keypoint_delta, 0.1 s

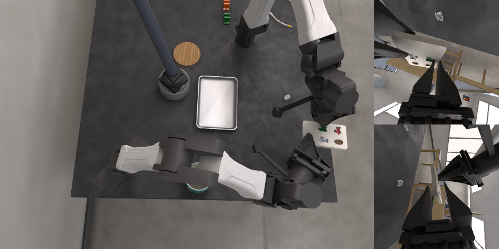R 330 812 210, 65 14 74, -8 -97 25, 34. L 383 810 260, 60 74 -31, 20 24 95, 9. Camera 927, 0 95 30, 100 0 0

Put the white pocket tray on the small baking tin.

R480504483500502499502501498 L500500500498498491502502509
